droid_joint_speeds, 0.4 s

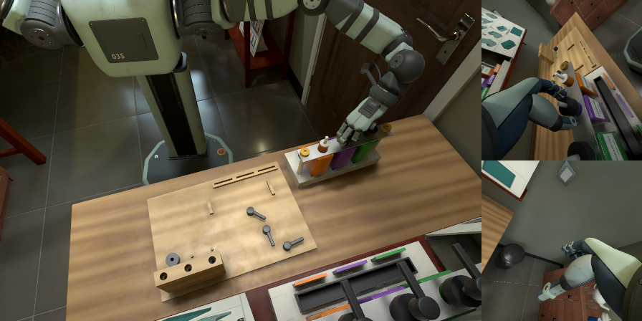R joints 169 37 40 88 78 -27 -37, 474 -328 1240, 1 0 -100, 96 -29 1, 81, tips 13 -10 103, 18 89 104, 3 90 105, -11 90 102. L joints 139 61 -35 51 -65 -67 -60, 385 579 949, 0 1 -100, -57 82 1, 44, tips 13 -11 104, 20 -68 105, 5 -68 105, -9 -33 56. Torso joints 698. Base. Camera 812 277 1536, -54 1 -84, 7 100 -3

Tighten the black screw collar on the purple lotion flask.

[0.01, 0.00, 0.00, 0.01, 0.01, 0.00, 0.00, 0.00, 0.000, 0.000, 0.000, 0.000, 0.000, 0.000, 0.000, 0.000, 0.000, 0.000, 0.000, 0.000, 0.22, -0.90, -1.06, 1.42, 0.40, 1.79, 0.57, 0.45, 0.000, 0.000, 0.000, 0.000, 0.000, 0.000, 0.000, 0.000, 0.000, 0.000, 0.000, 0.000, 0.000, 0.000, 0.000, 0.000]
